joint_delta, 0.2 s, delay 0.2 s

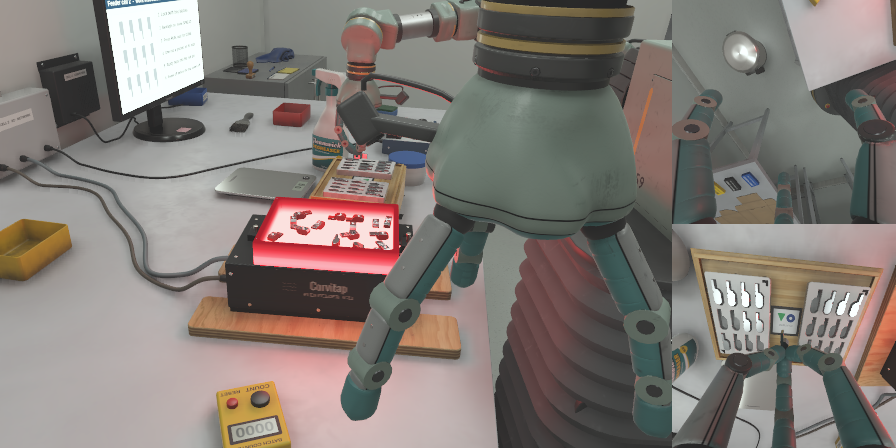R joints 118 66 -123 89 -109 98 113, 481 -476 156, 2 0 -100, 56 83 1, 0, tips 0 -7 147, 7 6 146, -6 4 146. L joints 135 65 -110 105 -117 135 -100, 398 389 327, 0 0 -100, 0 -100 0, 142, tips 0 82 147, 71 -41 147, -71 -41 147. Torso joints 311. Base. Camera 477 626 517, 4 -89 -45, -100 -5 2

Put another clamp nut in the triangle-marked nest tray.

R483551488425487486422501t500510495i489492493m511493493 L500500500499500500500500 B500500500
